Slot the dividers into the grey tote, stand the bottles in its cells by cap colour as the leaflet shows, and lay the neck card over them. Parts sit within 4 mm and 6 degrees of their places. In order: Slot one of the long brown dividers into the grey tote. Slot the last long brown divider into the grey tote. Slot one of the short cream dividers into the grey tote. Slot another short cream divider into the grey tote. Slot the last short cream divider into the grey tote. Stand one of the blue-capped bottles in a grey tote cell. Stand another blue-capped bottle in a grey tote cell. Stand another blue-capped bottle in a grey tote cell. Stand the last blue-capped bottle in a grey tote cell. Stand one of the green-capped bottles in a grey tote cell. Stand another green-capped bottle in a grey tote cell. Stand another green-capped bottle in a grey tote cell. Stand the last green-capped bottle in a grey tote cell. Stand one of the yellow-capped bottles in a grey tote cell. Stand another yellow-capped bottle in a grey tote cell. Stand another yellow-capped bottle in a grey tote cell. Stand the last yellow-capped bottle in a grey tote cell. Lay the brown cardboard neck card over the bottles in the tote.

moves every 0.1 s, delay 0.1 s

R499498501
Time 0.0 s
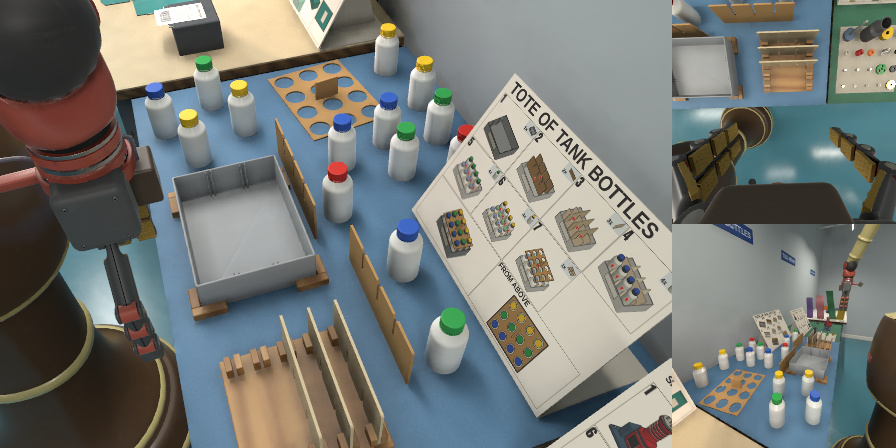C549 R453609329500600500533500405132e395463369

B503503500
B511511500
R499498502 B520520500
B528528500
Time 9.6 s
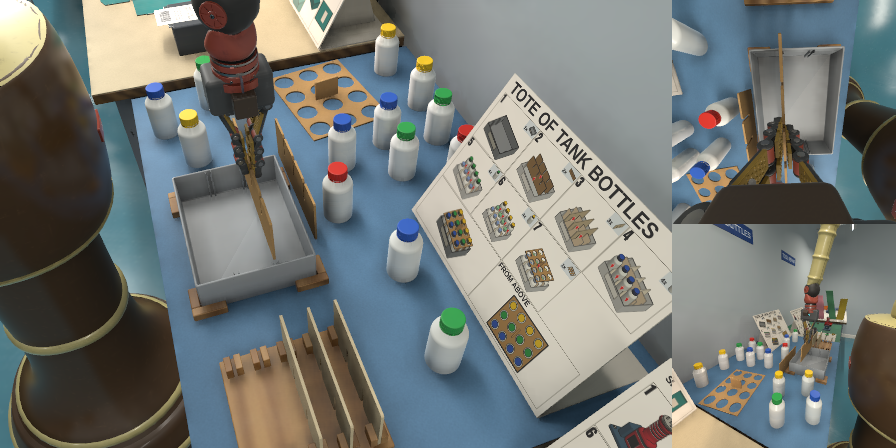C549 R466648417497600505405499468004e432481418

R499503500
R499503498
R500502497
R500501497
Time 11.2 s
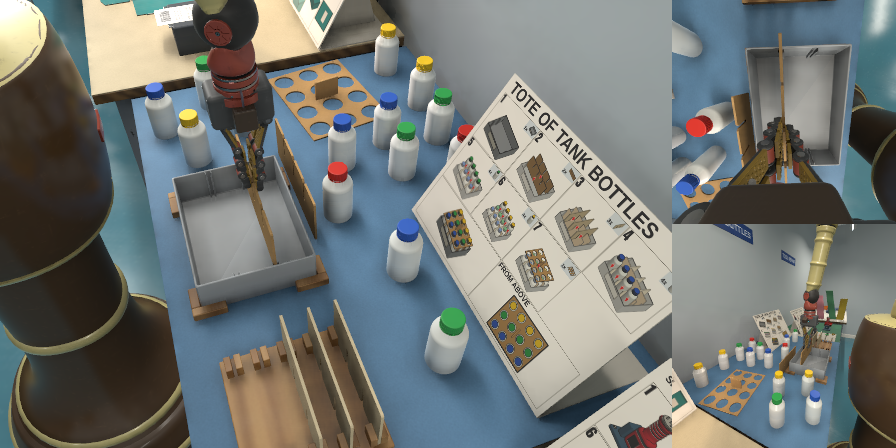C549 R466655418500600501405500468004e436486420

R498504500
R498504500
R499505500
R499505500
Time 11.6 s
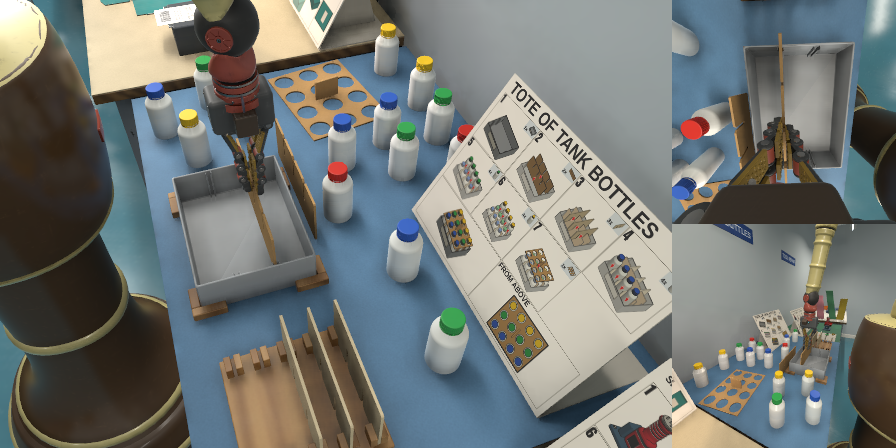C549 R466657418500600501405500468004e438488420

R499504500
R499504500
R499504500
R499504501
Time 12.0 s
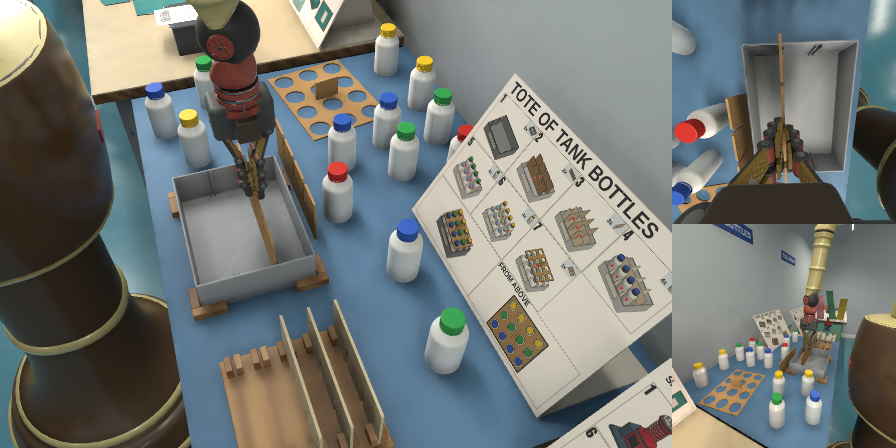C549 R466660418500600501405500468004e440491419

R499504501
R499504500
R498504500
R498504500
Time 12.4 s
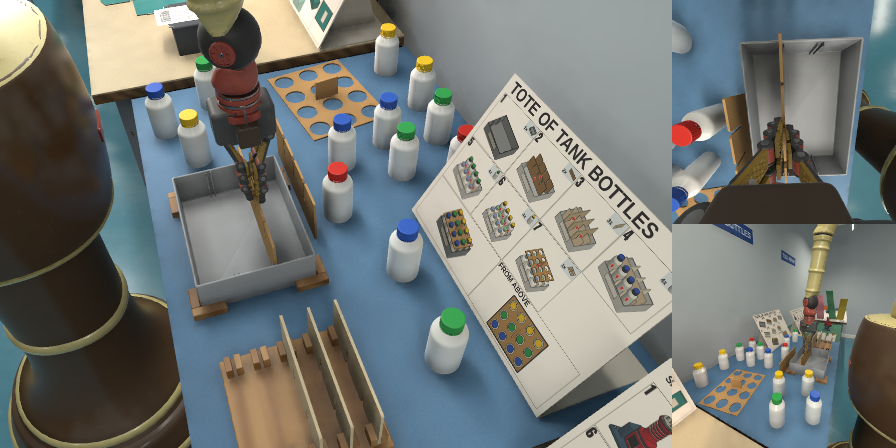C549 R466663418500600501405500468004e441493419

R499505500
R499505500499500500516
R499503500
hold
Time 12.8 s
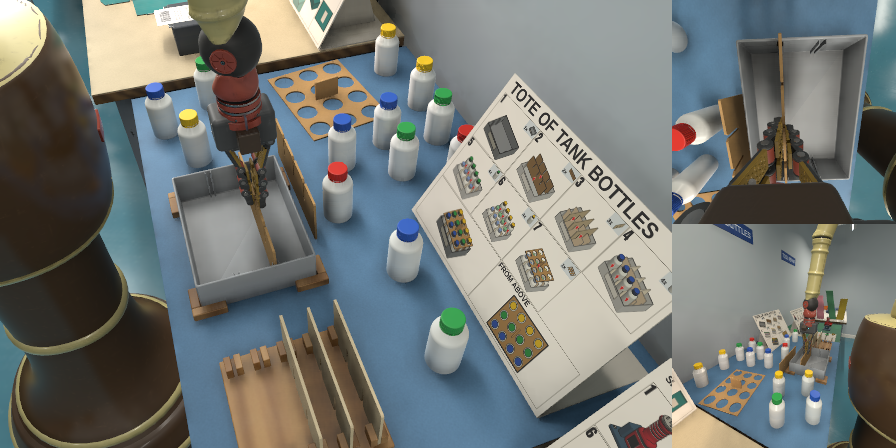C549 R466665418499600500405500468004e442494420

R498501501
hold
hold
hold
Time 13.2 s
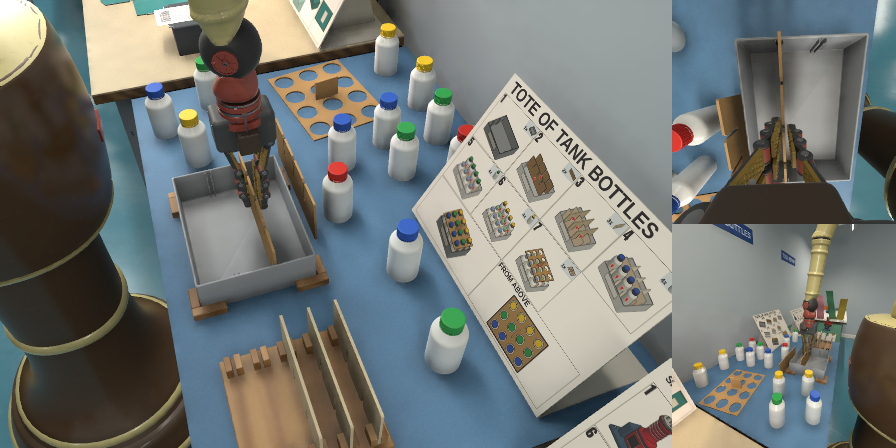C549 R466666418499600500405499468020e443495420

hold
hold
R499488500
R500477501
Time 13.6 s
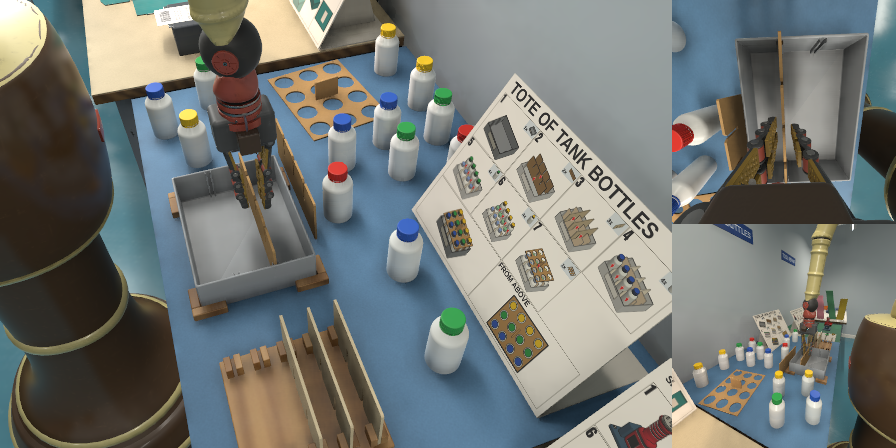C549 R466665418499600500405499468022e442495420

R504469509500500499504
R508469519
R516476532
R521487541
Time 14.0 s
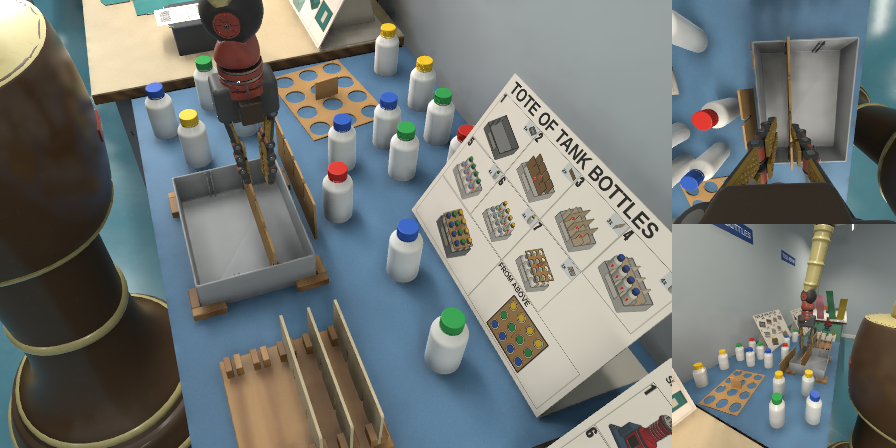C549 R470653425501600500405500468025e436485426

R523495544
R521499541
R514503530
R508505518
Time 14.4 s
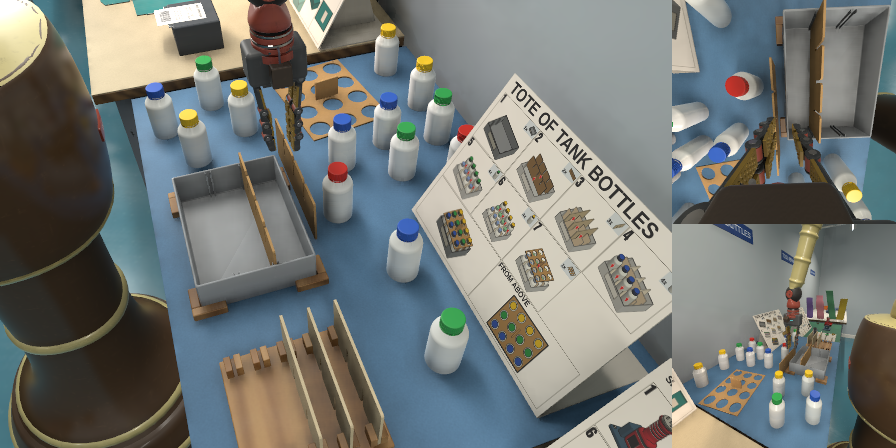C549 R479653441500600499405499468026e439487437

R503504508
R501501502
hold
R499500499
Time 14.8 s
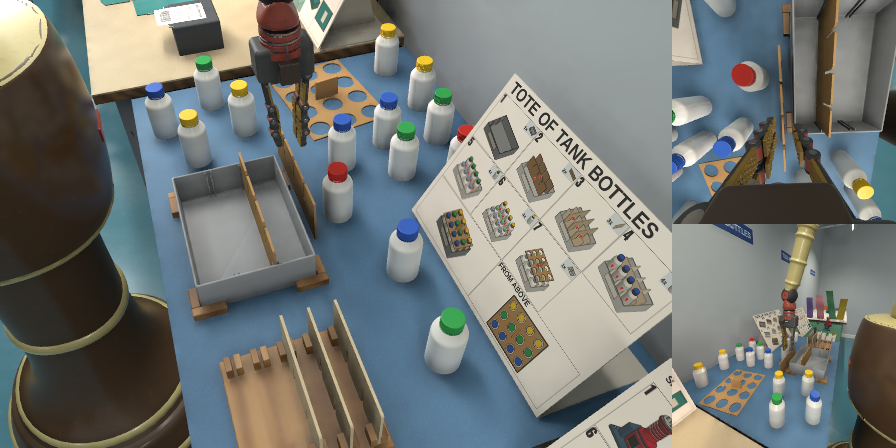C549 R480654444500600500405500468026e440488438

hold
hold
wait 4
R499498499
hold
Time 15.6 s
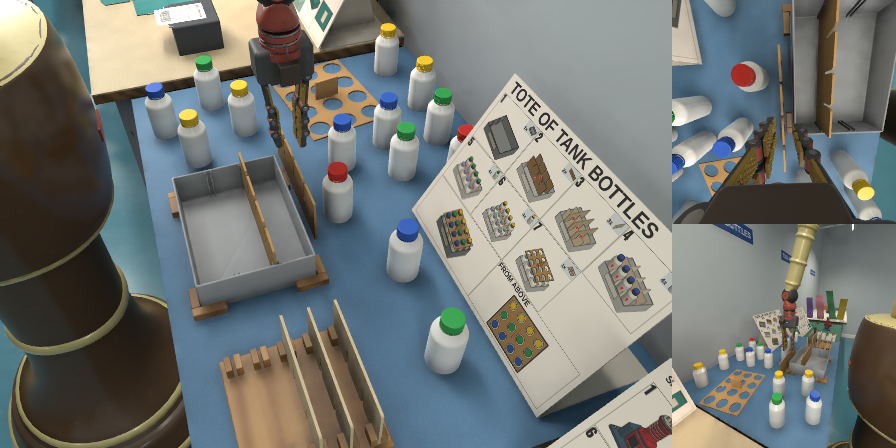C549 R480654443500600500405500468026e440489438

hold
R499499499
hold
R500500499
R500506499
R501513499501500500500
R501518499
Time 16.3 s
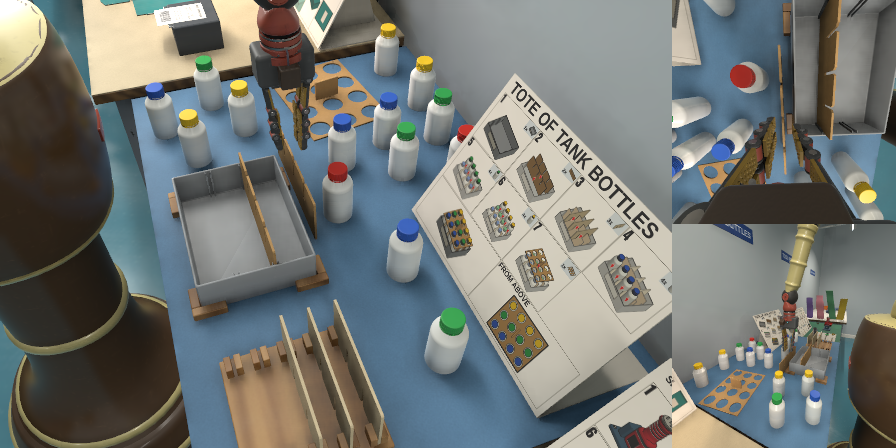C549 R481656443500600500405500468026e441490438

R501518499500500500474
R500517499
R498514500
R498508500
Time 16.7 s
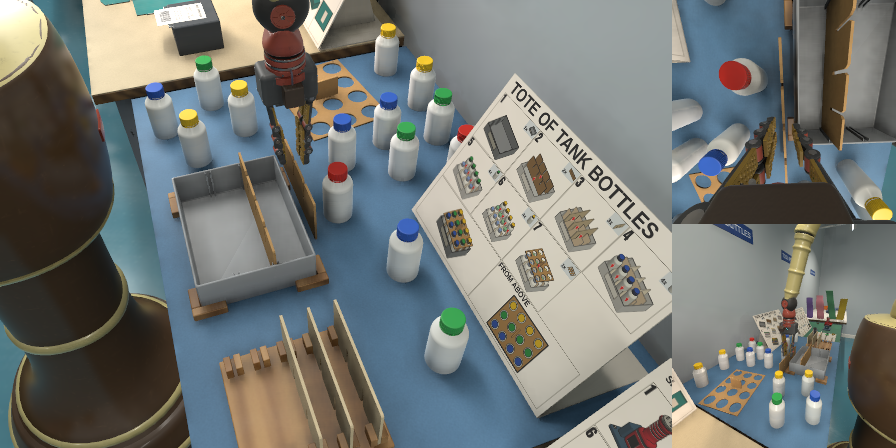C549 R481665443499600500405500468021e446498438

hold
hold
hold
hold
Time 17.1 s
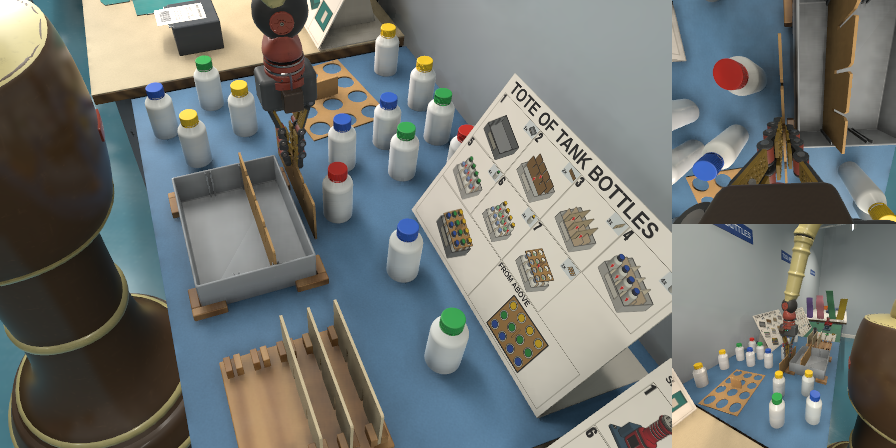C549 R481666443500600500405500468004e446498438

hold
R500487499
R499473499
R498458498501500500500
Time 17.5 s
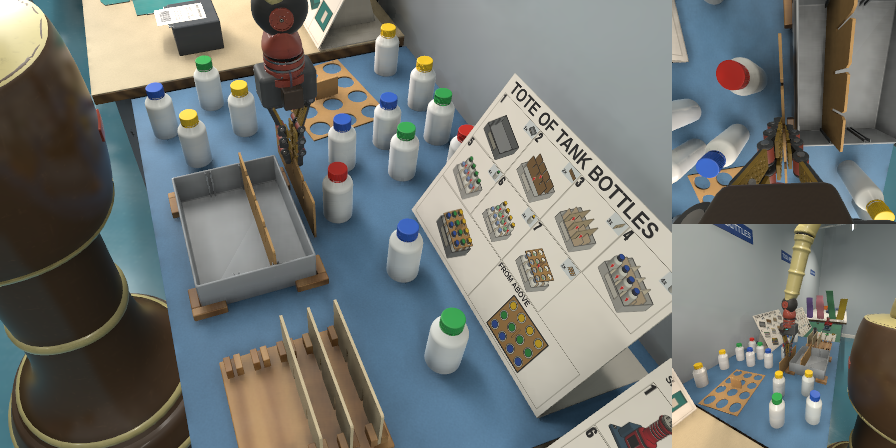C549 R481663443500600500405500468004e445497438

R494451495
R488449488501500501500
R480454480501500501500
R471467471501500501500
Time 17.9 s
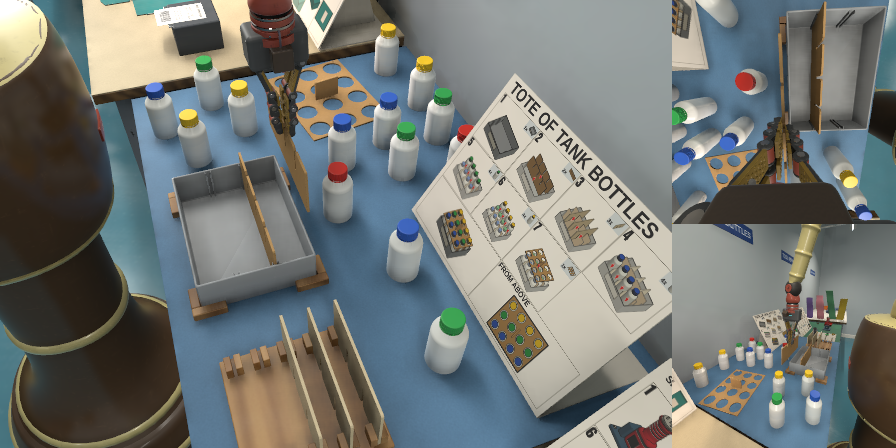C549 R476641438500600502405501468004e431478433

R465481464501500502500
R462495461501500502500
R462503460501500501500
R462510462501500501500
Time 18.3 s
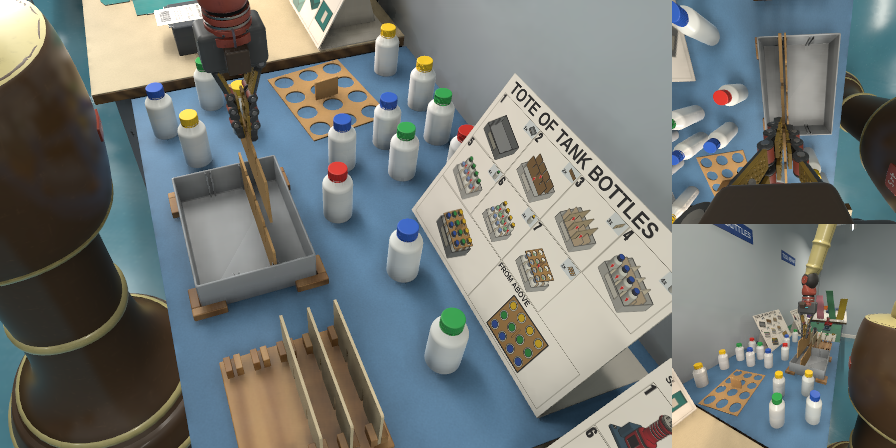C549 R461637423500600505405501468004e422472423

R465515466
R475517477500501501500
R486517488
R494511495
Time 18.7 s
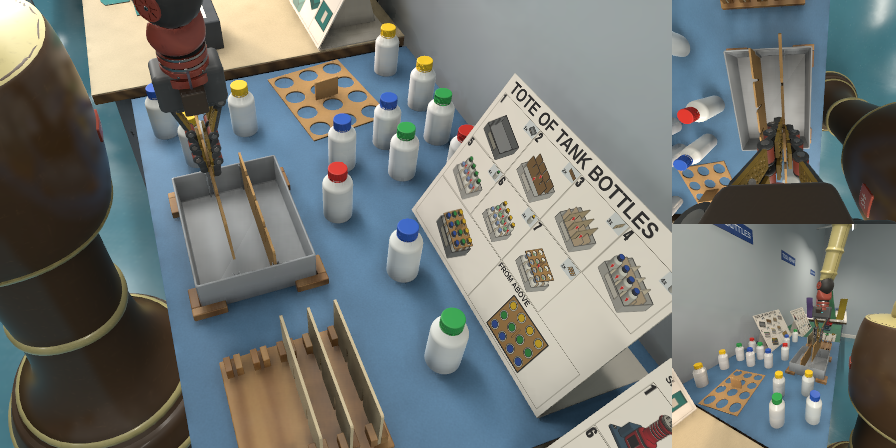C549 R450644413499600506405501469004e422476415

R497504499
hold
hold
hold
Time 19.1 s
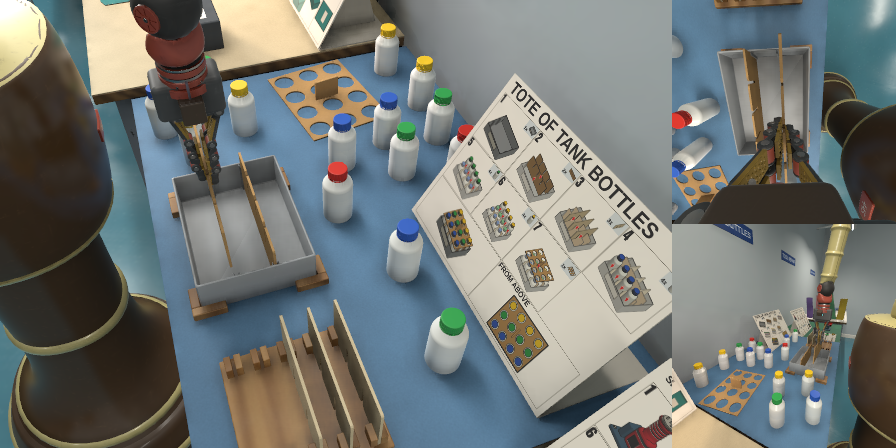C549 R450646413498600505405500469004e423476414

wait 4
R499499501
hold
hold
hold
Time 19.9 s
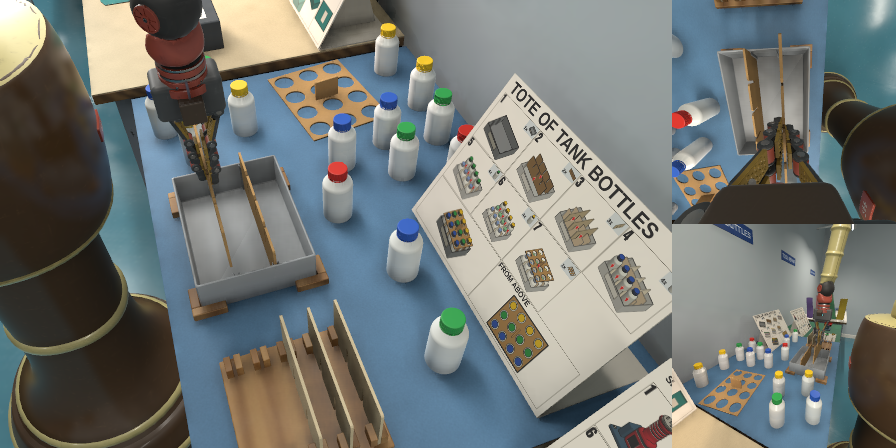C549 R450646413498600505405500469004e423477414

R500499500
R501501499500499500500
R502503499
R502503500
R500504500
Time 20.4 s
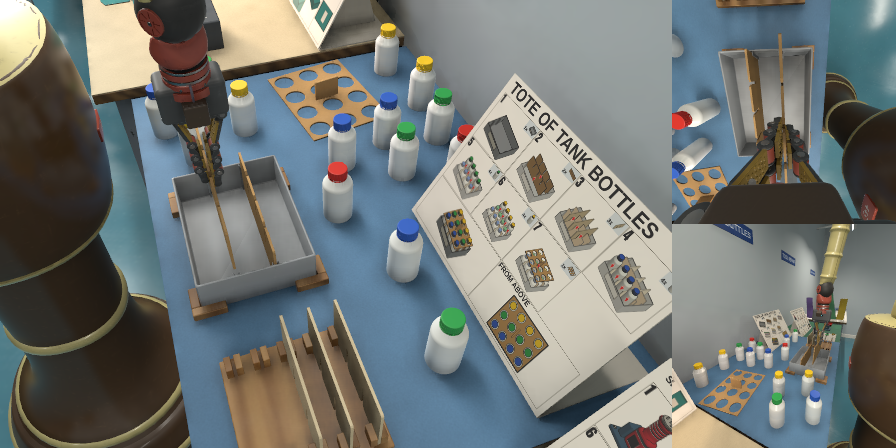C549 R451647412498600506405500468004e424478414

R499504500
R499504499
R500503499
R499502498
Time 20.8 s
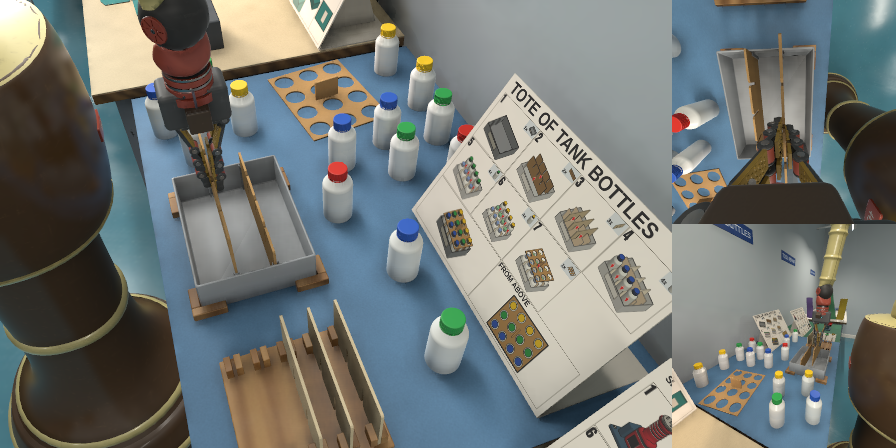C549 R452649412498600506405500468004e426480414

R499501497
R499501498
R499502500499500500500
R499502501498500499500
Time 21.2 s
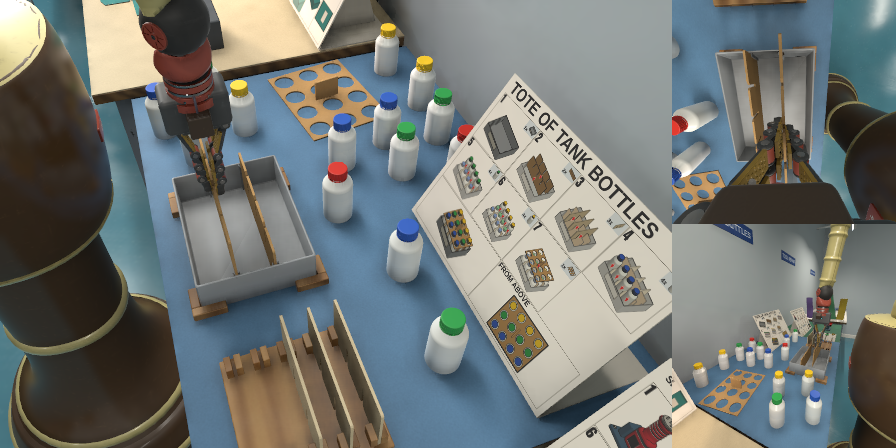C549 R452650411498600505405500468004e427481413

R499503501497500499500
R499503501
R499504501498500499500
R498504501
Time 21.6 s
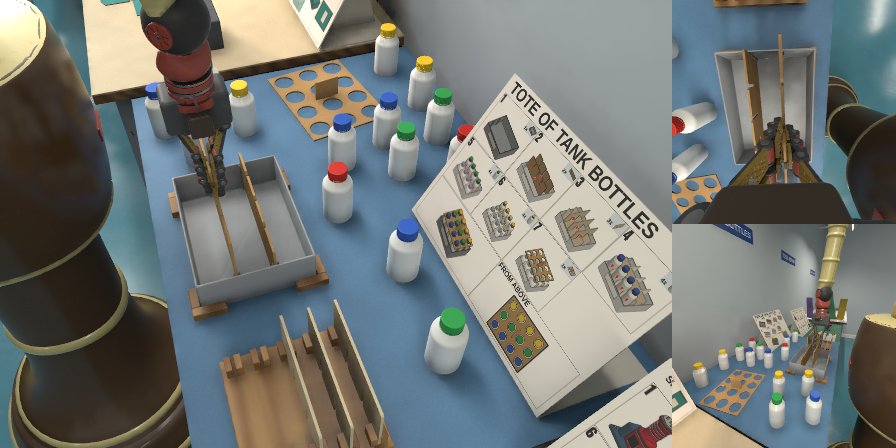C549 R452652412499600502405500468004e429482414

R498504502499500499500
R498504502499500499500
R498504502
R498504501
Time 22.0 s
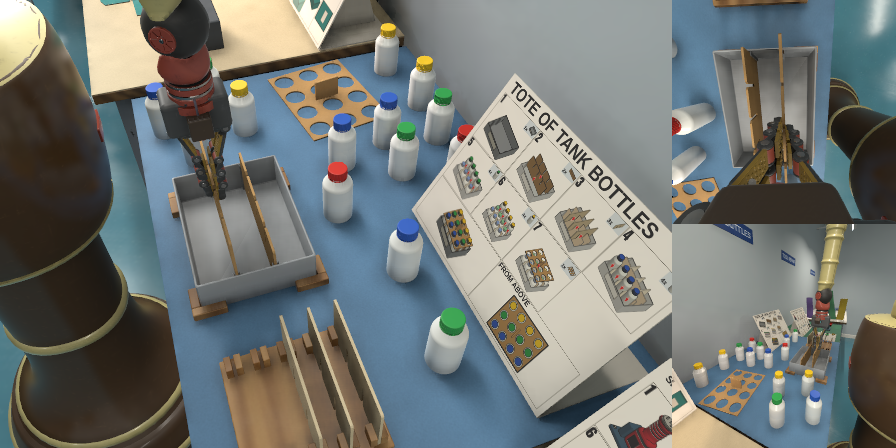C549 R451654413500600501405500468004e431483415

R499504500
R499505500
R499505500
R498504500
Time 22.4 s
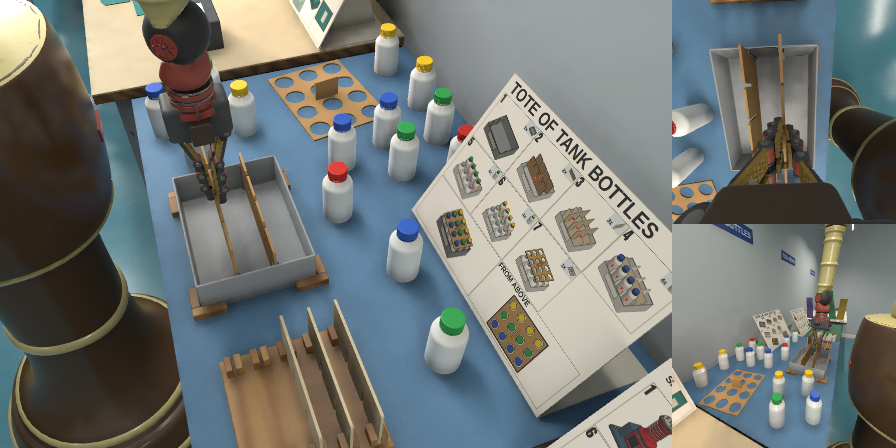C549 R451657413500600501405500468004e433486415

R498504500
R499504501
R499504501
R499504500
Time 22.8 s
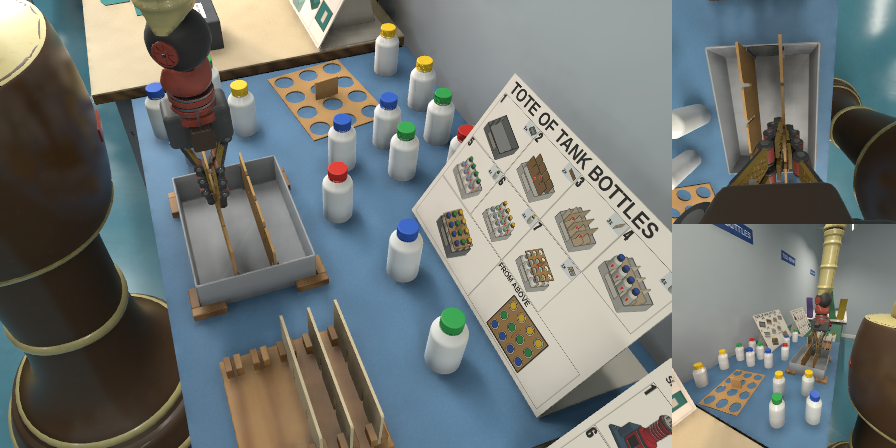C549 R451659413500600500405500468004e434487415

R499505500
R499505500
R498504501
R498504500
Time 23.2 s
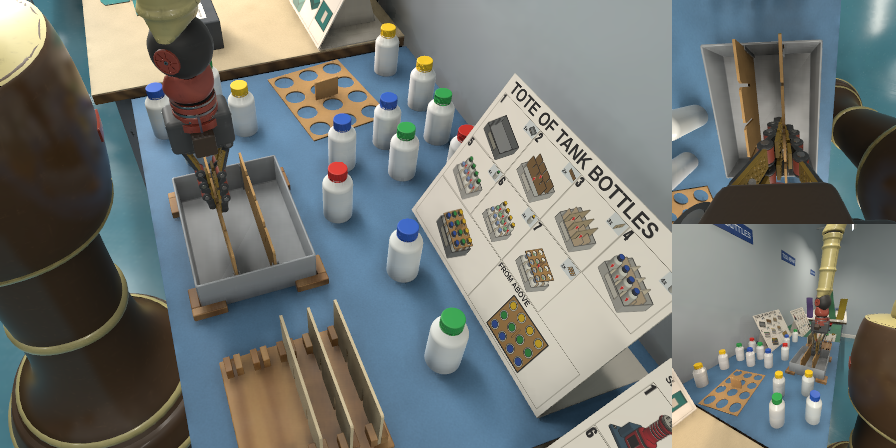C549 R451662413500600501405500468004e435490415

R499504500
R499505500
R499504500
R498503500500500500516
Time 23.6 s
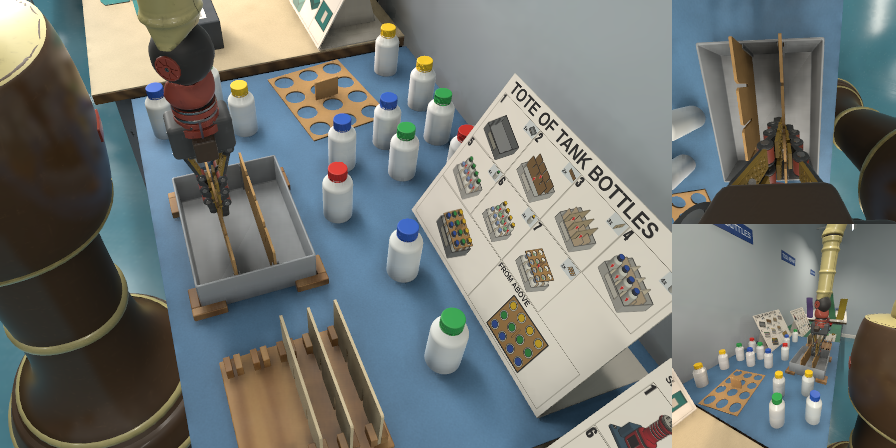C549 R451665413500600501405500468004e436493415

R499502501
hold
hold
hold
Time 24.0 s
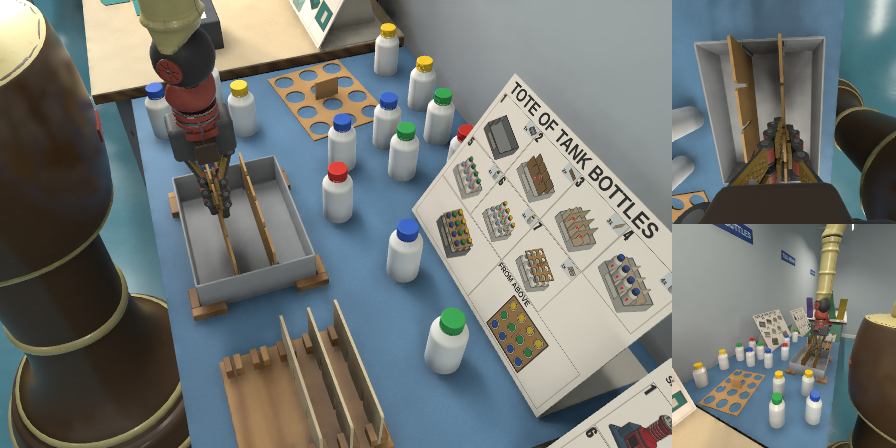C549 R451665413500600500405500468006e437493415

hold
hold
R498498500
hold
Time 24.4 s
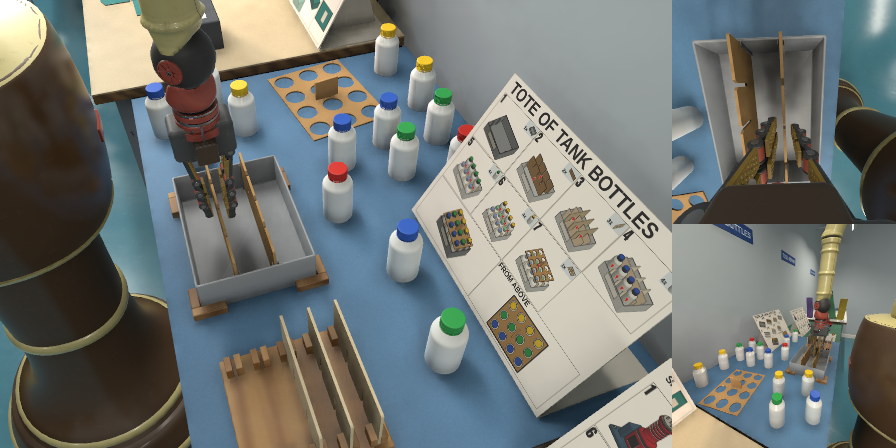C549 R451666413500600500405500468022e437493415

hold
R499488500
R500477499
R506470491
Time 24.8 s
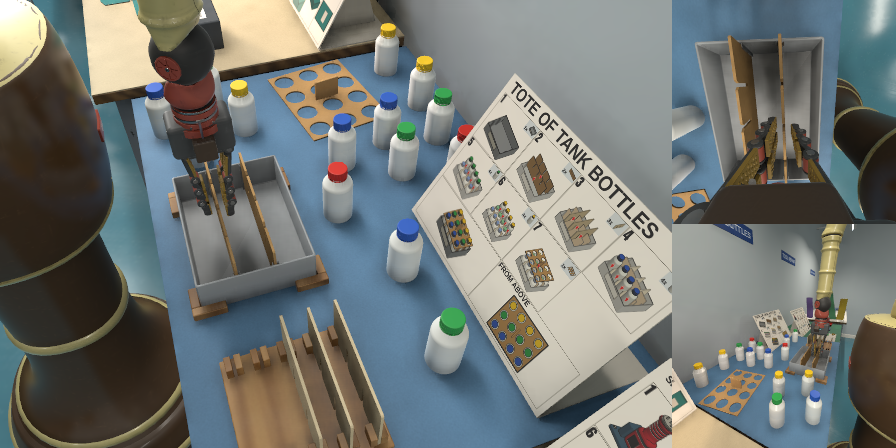C549 R452663413500600500405500468022e436492415

R513472482
R523481471
R530492462500500501504
R533498458
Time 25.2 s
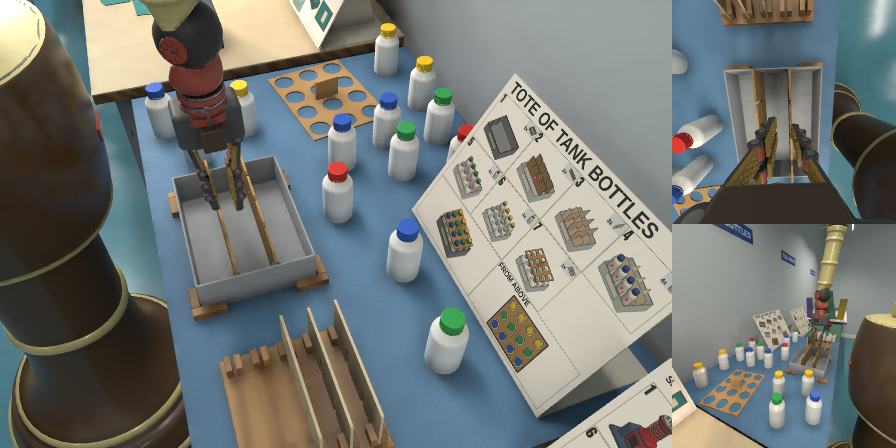C549 R460653401500600501405500468022e432484408

R534498458
R532497459499500499500
R531497459
R531497459
